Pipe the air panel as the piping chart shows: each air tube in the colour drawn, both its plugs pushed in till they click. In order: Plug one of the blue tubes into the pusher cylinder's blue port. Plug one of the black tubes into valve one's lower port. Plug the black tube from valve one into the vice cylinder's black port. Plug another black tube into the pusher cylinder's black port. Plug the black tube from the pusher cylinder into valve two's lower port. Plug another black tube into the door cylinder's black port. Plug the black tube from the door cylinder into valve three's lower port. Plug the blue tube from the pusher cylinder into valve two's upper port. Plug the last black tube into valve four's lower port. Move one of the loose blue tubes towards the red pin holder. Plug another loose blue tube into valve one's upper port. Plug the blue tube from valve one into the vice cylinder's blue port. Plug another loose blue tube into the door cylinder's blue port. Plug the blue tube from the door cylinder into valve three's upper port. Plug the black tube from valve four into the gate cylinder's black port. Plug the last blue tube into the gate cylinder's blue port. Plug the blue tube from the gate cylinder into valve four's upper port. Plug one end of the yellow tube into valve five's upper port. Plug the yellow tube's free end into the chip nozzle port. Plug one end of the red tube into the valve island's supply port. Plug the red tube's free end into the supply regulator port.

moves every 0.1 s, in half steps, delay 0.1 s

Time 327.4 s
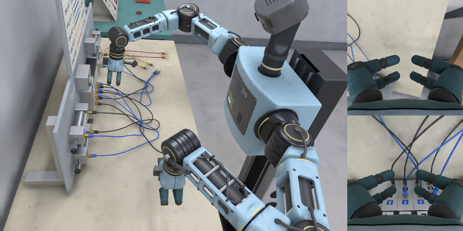C540 R457680511491600499509500400036t519474610i519526610m481526610r481474610e532612545 L509668373493597525512526404018t519518607i519484607m481483606r481516606e565620306

R639456501500500484500 L418536602528496513500e415518535
R643454506501500489500 L418536602528496516500e420518538
R642452511 L416534603528496516500
R641452513 L416536600528496513500i500499500
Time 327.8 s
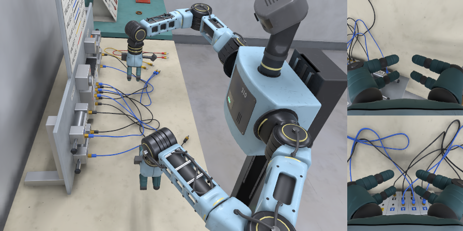C540 R480672512498600500509500400036t519474611i519526610m481526610r481474610e549617554 L494674391486591540511541410022t519519609i519481609m481481609r481519609e550623312

R637452514 L413540596528496513500
R624458514 L407546585530496512500
R607464512 L404552575527496512500
R580474507501500494500 L409554555519496508500
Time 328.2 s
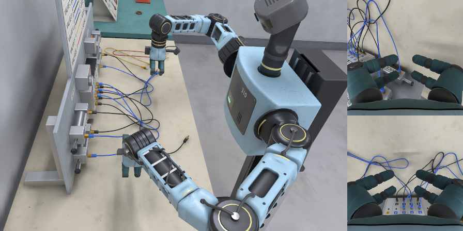C540 R503664514498600500509500400036t519474611i519526610m481526610r481474610e567628557 L478682407480582554510556418023t519520609i519480609m481480609r481520609e538631322

R555482505 L420550541
R530490502 L440538525e465520549
L460526517e476510534
L479512506
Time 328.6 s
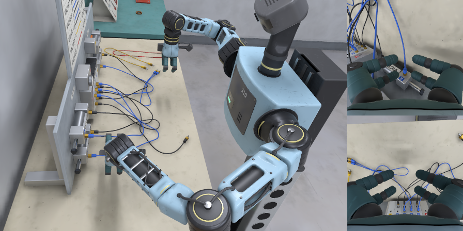C540 R511661515500600500509500400036t519474611i519526610m481526610r481474610e571631557 L465690414479578558509561421023t519520609i519480609m481480609r481520609e532636331

hold
L499500498
hold
hold
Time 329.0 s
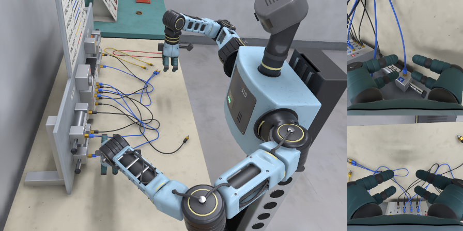C540 R512661515501600500509500400036t519474611i519526610m481526610r481474610e571631557 L463691415477578558509561421023t519520609i519480609m481480609r481520609e531636332

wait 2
R503498497 L502498496
hold
L502498496
hold
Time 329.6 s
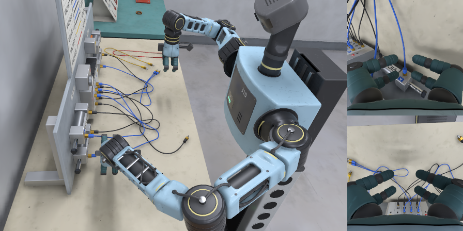C540 R512661515501600500509500400036t519474611i519526610m481526610r481474610e571630557 L463691415477578558509561421023t519520609i519480609m481480609r481520609e531636332

hold
L495512509t500495500i500505500m500505500r500495500
L488528520502500499500
L484538528t500495500i500505500m500505500r500495500
R502498499 L486538527t500495500i500505500m500505500r500495500
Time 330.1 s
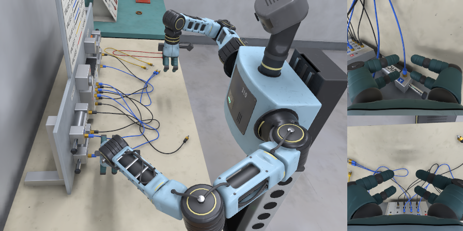C540 R512661515500600500509500400036t519474611i519526610m481526610r481474610e571630557 L461694417478578559509562422015t519515609i519484609m481484609r481516609e529638335

L491528520t500495500i500505500m500505500r500495500
L497518512t500495500i500505500m500505500r500495500
R503498497 L501508507t500495500i500505500m500505500r500495500
Lt500495500i500505500m500505500r500495500
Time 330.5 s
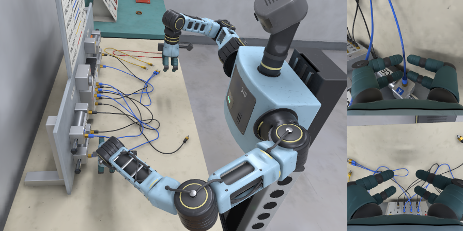C540 R512661515501600500509500400036t519474611i519526610m481526610r481474610e571630557 L459699420478578559509562422004t519509609i519490609m481489609r481511609e528640339

L502500499t500495500i500505500m500505500r500495500
Lt500495500i500505500m500505500r500495500
Lt500495500i500505500m500506499r500494499
Lt500495499i500506499m500501498r500499498
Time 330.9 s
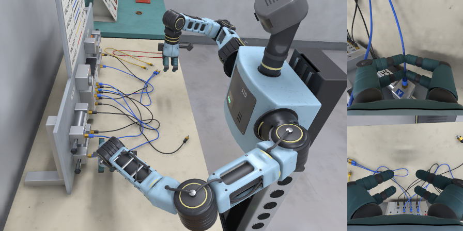C540 R512661515501600500509500400036t519474611i519526610m481526610r481474610e571630557 L459699421478578559510562422000t519505610i519493611m481492611r481508611e528640339

Li500507498m500501498r500499498
Lt500494495i500509493m500509493r500491493
Lt500490490i500516485m500517487r500483487
Lt500485484i500522475m500522478r500478478
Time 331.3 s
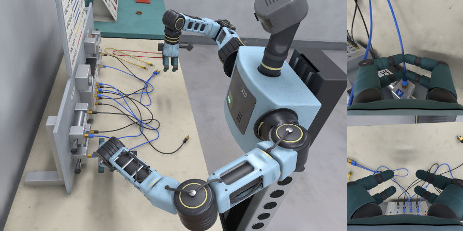C540 R512661515501600500509500400036t519474611i519526610m481526610r481474610e571630557 L459699421478578559510562422000t519504610i519494611m481493610r481507610e528640339

Lt500484483i500523473m500522476r500478476
Lt500485485i500522475m500521477
Li500522475r500479477
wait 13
L493498498501500502500
L485498497
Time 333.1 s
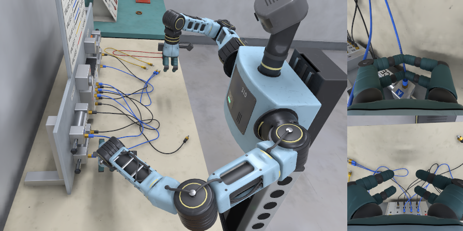C540 R512661515501600500509500400036t519474611i519526610m481526610r481474610e571630557 L459699421478578559509562422000t519503609i519494611m481495609r481505609e528641339

L479498496
L476498496
L473498496
L474498493
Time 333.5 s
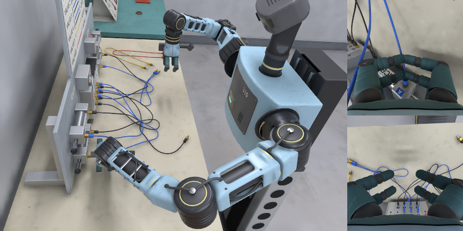C540 R512661515500600500509500400036t519474611i519526610m481526610r481474610e571630557 L457699421478578559509562422000t519503609i519494611m481495609r481505609e527641341

L477498493
L482496491
L491496492
L499496493
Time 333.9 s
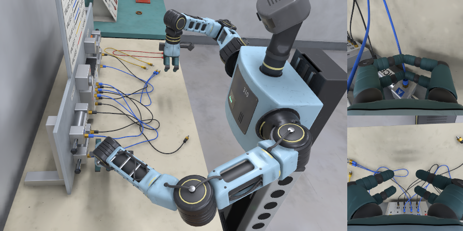C540 R513661515500600500509500400036t519474611i519526610m481526610r481474610e571630557 L456699421477577559509562422000t519503609i519494611m481495609r481505609e527642342

L506496495500500500500
L512494496
L509494495
hold
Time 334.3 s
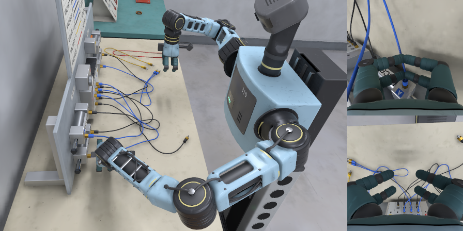C540 R512661515501600500509500400036t519474611i519526610m481526610r481474610e571630557 L458699421477578559509562422000t519503609i519494611m481495609r481505609e528641340

L502496496
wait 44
Lt500488487i500520477m500518480r500481479
L501496494t500498494i500509488m500507490r500493490
Lt500512499i500491496m500490498r500510498
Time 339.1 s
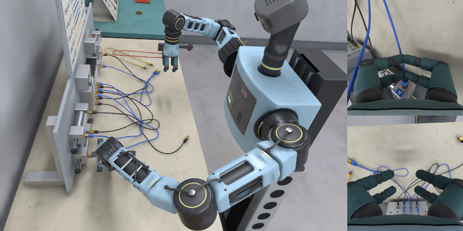C540 R512661515501600500509500400036t519474611i519526610m481526610r481474610e571630557 L458699421477578559509562422000t519503609i519494610m481495609r481505609e528641340

R502498496 L501494494t500518501i500483499m500483500r500517500
R500500490500506500500 L504490492i500484502m500482502r500518502e498486494
R498504481500516500500 L508486488t500509501m500488502e501484489
R496510463500532500500 L515476483m500495501r500505501e507482479
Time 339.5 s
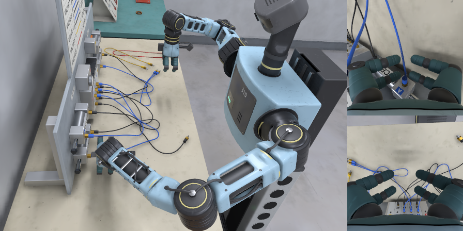C540 R512661514501600500507500400036t519474611i519526610m481526610r481474610e570630557 L458698420477578559509562422024t519520609i519480609m481479609r481521609e528640338

R492514445500550500500 L520468477m500499500r500501500
R489520422500568500500 L527466476r500499500
R485524407500582500500 L533466474
R487528398498592501500 L553456467
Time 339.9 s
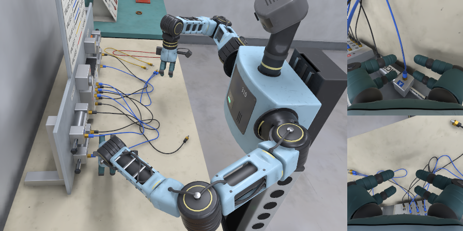C540 R510664505501600500476501403036t519474611i519526610m481526610r481474610e561623557 L461693416477578559509562422028t519522609i519478609m481477609r481523609e531637333

R490530395498596501500 L575440456499502498500m500501500
R496530393498598501500 L592430439490502498500
R502528393498598501500e399446458 L601432424483502495500
R506528393497598503500e402446448 L595444408479504493500
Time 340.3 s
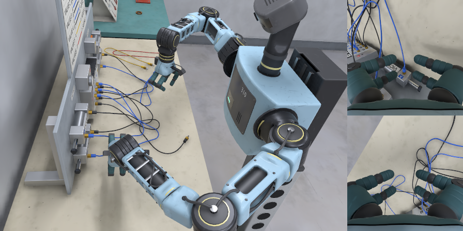C540 R508670487501600501427501431036t519474611i519526610m481526610r481474610e543614551 L474683408477579556509559420028t519522609i519478609m481478609r481522609e540630320

R511530396497598503500e405450435 L592456398477504490500
R519530395497596503500 L586466390476504489500
R525532398498596501500 L586470387476504489500
R534534398498596501500 L585470386476504489500
